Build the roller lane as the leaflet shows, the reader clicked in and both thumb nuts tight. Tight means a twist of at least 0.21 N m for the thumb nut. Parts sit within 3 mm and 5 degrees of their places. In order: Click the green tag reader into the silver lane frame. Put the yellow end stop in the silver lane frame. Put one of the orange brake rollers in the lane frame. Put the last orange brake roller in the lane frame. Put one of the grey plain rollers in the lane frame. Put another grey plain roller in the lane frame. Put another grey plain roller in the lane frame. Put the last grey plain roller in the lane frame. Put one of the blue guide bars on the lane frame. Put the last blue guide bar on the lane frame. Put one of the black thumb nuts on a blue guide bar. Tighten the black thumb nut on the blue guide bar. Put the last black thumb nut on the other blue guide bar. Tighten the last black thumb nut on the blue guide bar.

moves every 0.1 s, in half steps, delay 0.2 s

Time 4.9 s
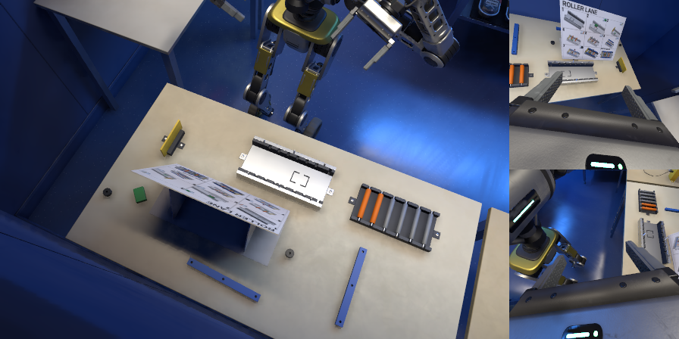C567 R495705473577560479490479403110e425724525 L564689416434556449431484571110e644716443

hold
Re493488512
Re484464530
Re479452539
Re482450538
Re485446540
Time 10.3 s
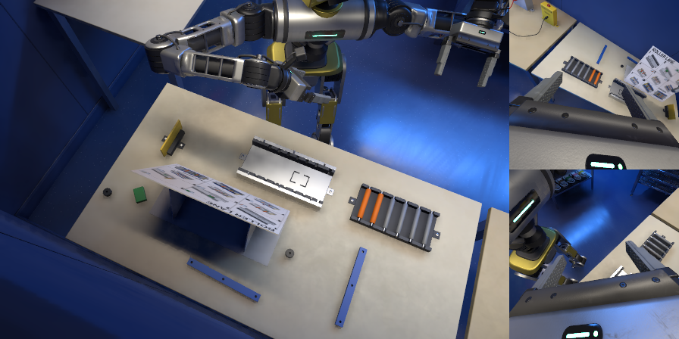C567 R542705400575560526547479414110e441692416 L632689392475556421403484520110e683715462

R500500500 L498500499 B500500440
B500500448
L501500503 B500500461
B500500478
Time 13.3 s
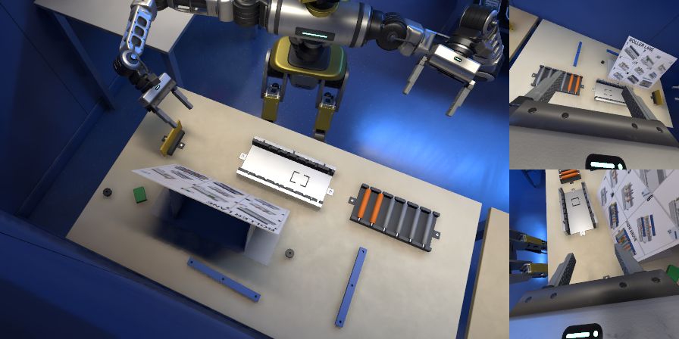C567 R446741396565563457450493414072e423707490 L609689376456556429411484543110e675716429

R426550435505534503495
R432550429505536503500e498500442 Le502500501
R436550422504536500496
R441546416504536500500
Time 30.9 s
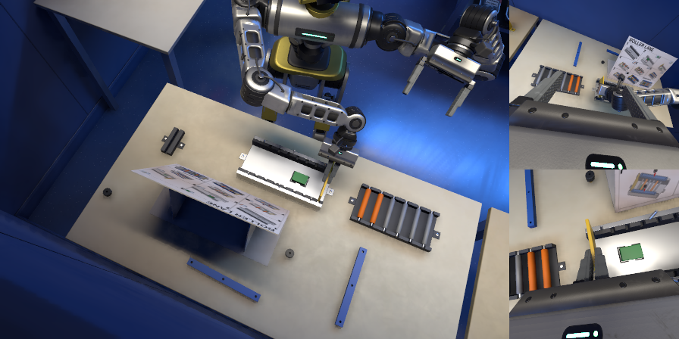C567 R559765354475579443408500540005e504708402 L609689375456556429411484543110e675715429

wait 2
R500500500
R500502500502502501500
R500504500
R500508500
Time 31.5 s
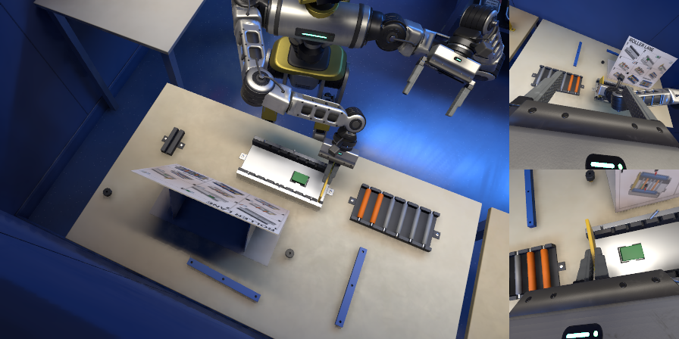C567 R559765353475579443408500540005e504708402 L609689375456556429411484543110e675715429

R498510499
R500510500
R500512500
R500512500
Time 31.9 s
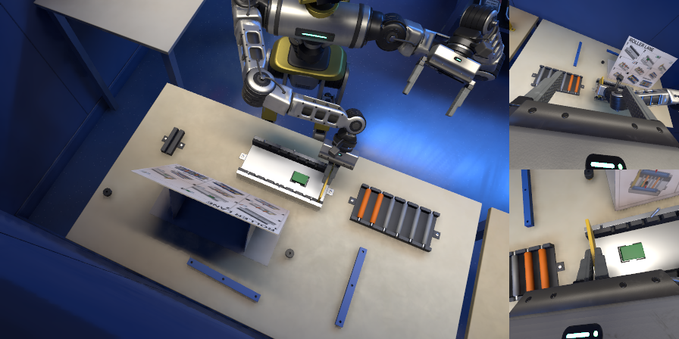C567 R559767353475579444409499541005e505709402 L609689375456556429411484543110e675715429

R500510500
R500510500
R500512500
R499512502
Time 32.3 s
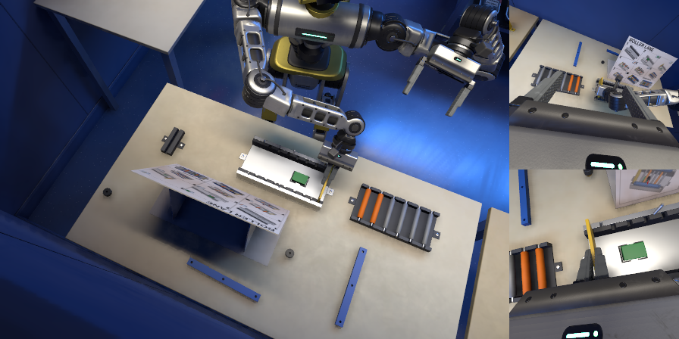C567 R559769353474579444409499541005e505710402 L609689375456556429411484543110e675715429

R500510500
R500510500
R500510500
R500510500
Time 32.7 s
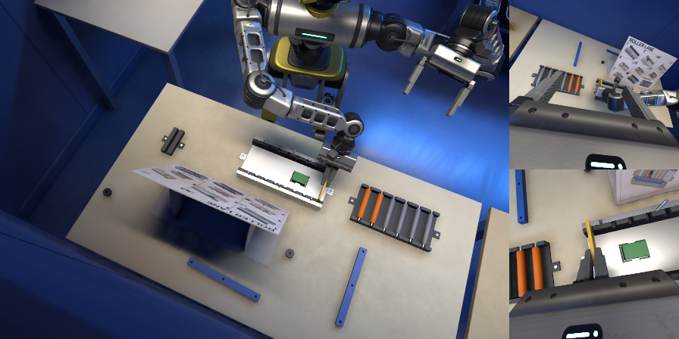C567 R559772353474579444409499541005e505712402 L609689375456556429411484543110e675715429

R500510500
hold
R499506502
R500500500
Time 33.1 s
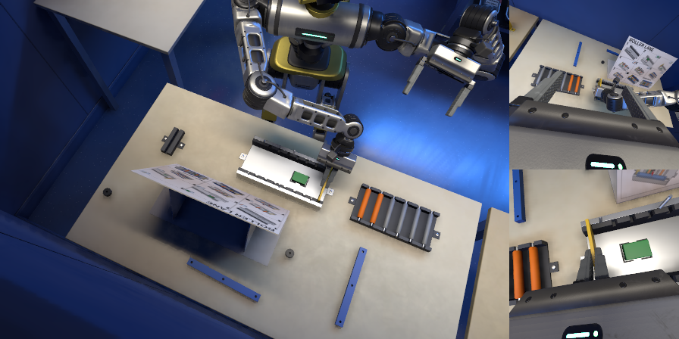C567 R559774353474579444409499541005e506713402 L609689376456556429411484543110e675715429

hold
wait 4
R500500500501500498514
R500500500501500498513
hold
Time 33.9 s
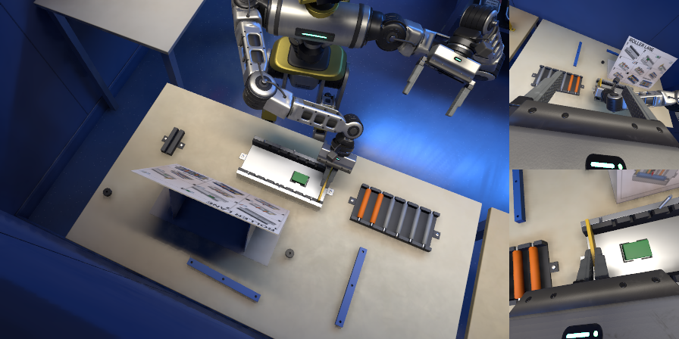C567 R559774353474579444409499541005e506713402 L609689375456556429411484543110e675715429

hold
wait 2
R499482502 L500500500500500500460
R493462501 L500500500500500500460
R469450503 L500500500500500500460
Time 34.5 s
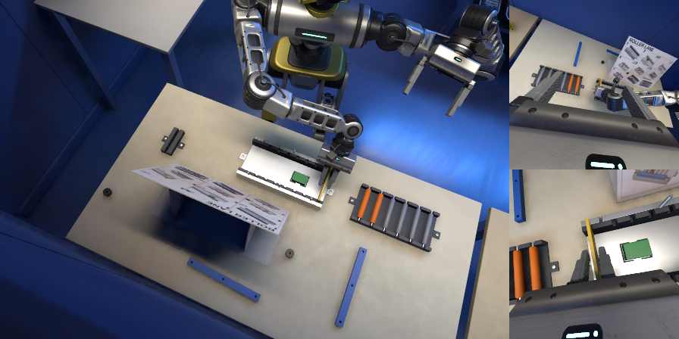C567 R559774354475579444409500541018e505713402 L609689375456556429411484543110e675715429

R442450507 L500500500500500500461
R418460508497500501500
R406474510497498501503
R400484512499498502500
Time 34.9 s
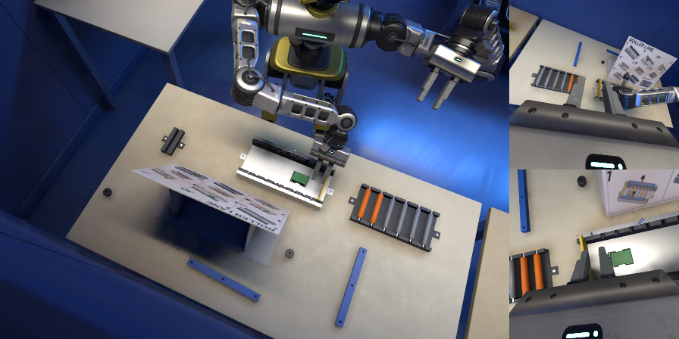C567 R550763355475579444409500541018e497707402 L609689375456556429411484543032e675715429

R398488511499500502500
R398490512496500503500
R399492513
R400492516499500502500e413482543
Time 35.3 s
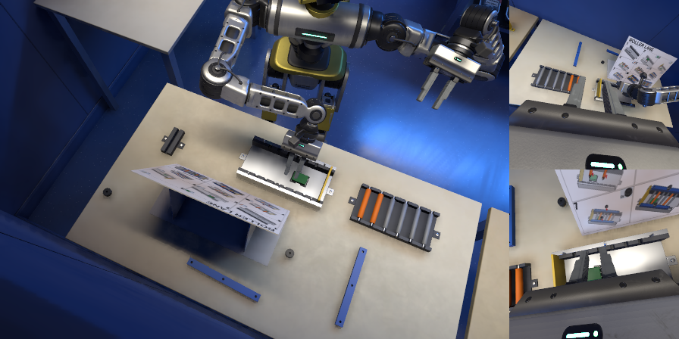C567 R528759357475578442408500540021e475703405 L609689375456556429411484543032e675715429

R402490522499500502503
R402490526497500501500
R402490529497500501500
R403490531
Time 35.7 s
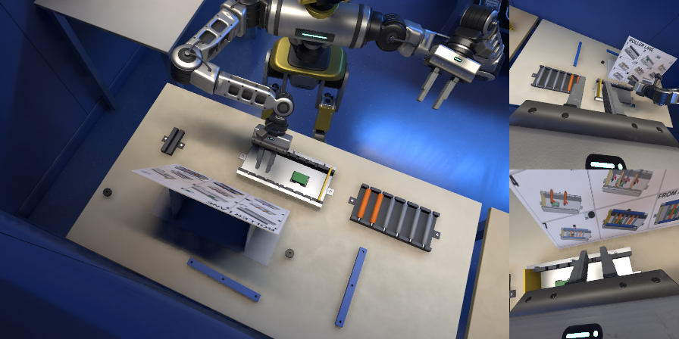C567 R506757361475576440408500539024e455700414 L609689375456556429411484543032e675715429

R406490535498500504500e428492582
R406490538496500503500e435492590
R407490541497500501500
R408490543497500501503
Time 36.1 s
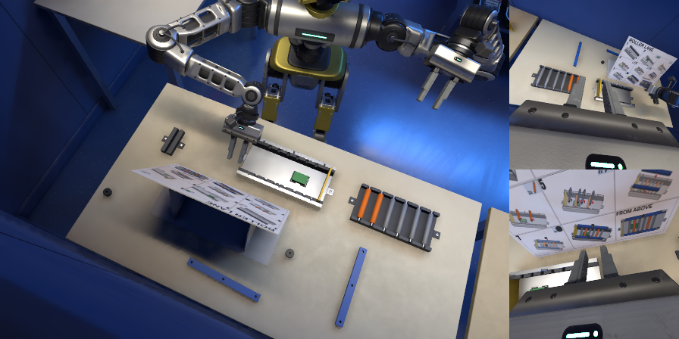C567 R487755368474575439408500539024e437699431 L609689375456556429411484543032e675715429

R409490546
R411490547499500502500
R411490550498500504500
R413490551496500503500
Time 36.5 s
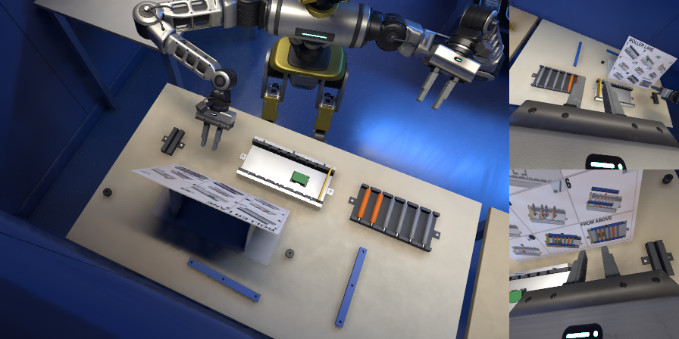C567 R464753379474573437408500538027e424701456 L609689375456556429411484543032e675715429

R413490551
R416490550497500501500
R424492547497500501503
R440494538e521526578
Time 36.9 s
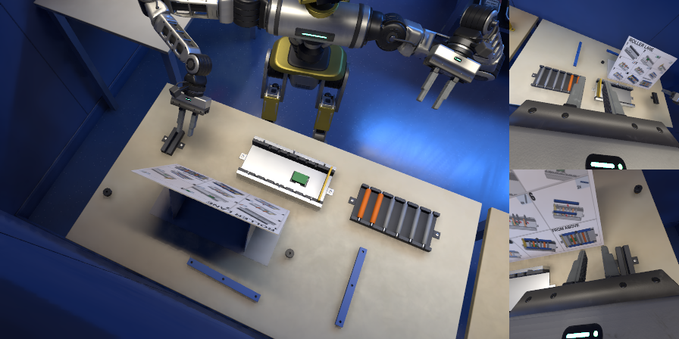C567 R444750390474572436408500538027e422707484 L609689375456556429411484543032e675715429

R459496525499500502500
R478498511
hold
hold
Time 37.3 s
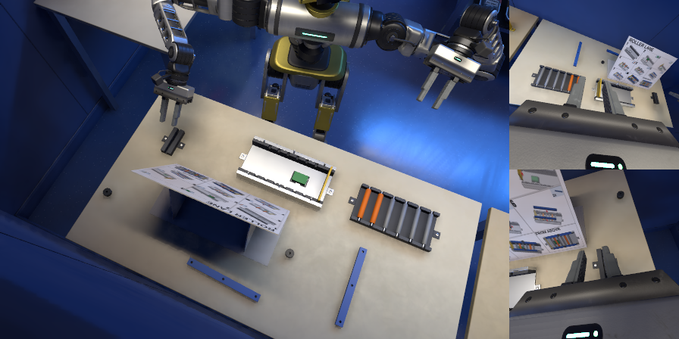C567 R433749397473571434407500538030e426713502 L609689376456556429411484543032e675715429

hold
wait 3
L500498496499498502500
L500494491498496504500
L501492485496492507500
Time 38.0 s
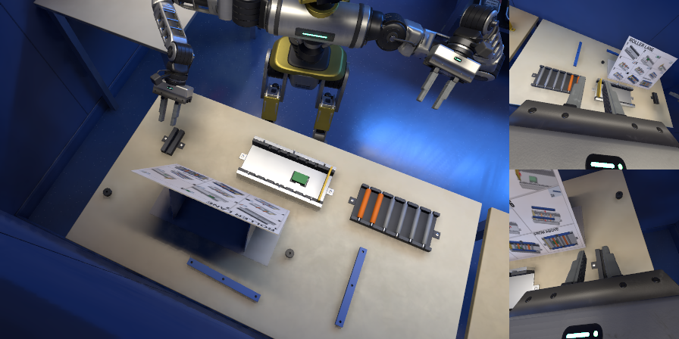C567 R432749397473571434407500538030e426713502 L609689375456556429411484543032e675715429

L503488479494488511500
L504484472492486514500
L504480468491484516500e498502495
L505478462490482518500e498502492
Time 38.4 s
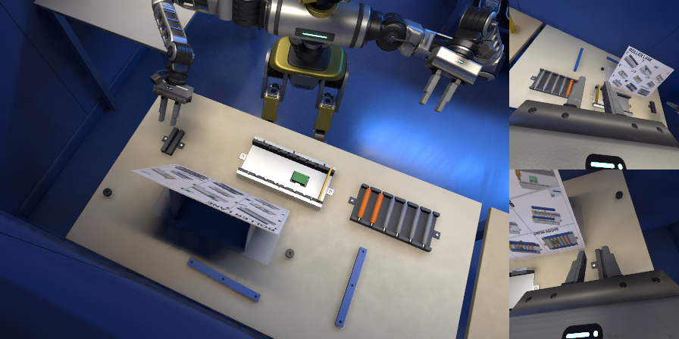C567 R432749397473571435407500538030e426713502 L609687371458550424409479537032e675715429

L507472458488480523500e497500494
L508466456484480525500e497502494
L509462455482480524500e498502492
L511460456478480527500
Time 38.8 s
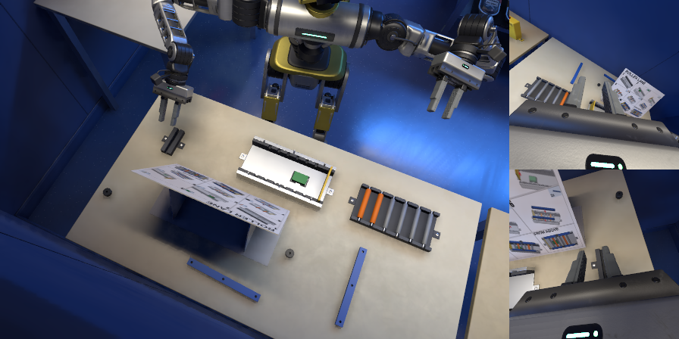C567 R432749397473571435407500538030e426713502 L610682364462540416409470527032e674715428

L511456456477482529500
L510452457475484530500
L508448461470486529500e496504491
L502446467469490528500
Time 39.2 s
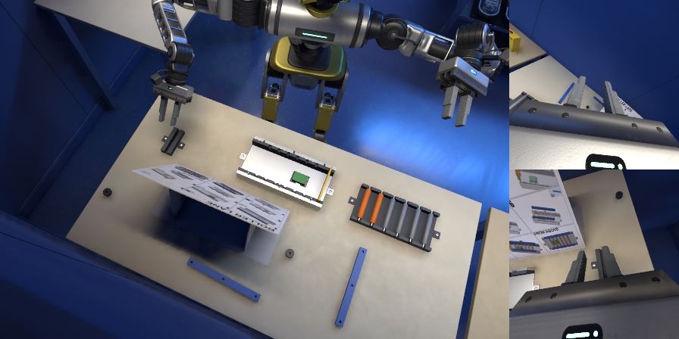C567 R432749397473571435407500538030e426713502 L613672352470516406414452519032e674715427

L499444472467494527500e493500487
L493444480465498526500e495502488
L484448487462504523500e494500490
L475452496463510518500e494502490
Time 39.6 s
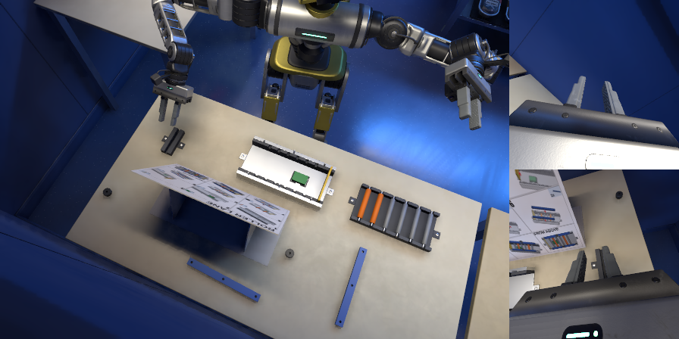C567 R432749397473571435407500538030e426713502 L613660345476487404425440527032e673715425

L464458503466514513500e497502489
L454466509466520509500e496498491
L444478515469526503500e498498495
L435492519472530496500e496500491
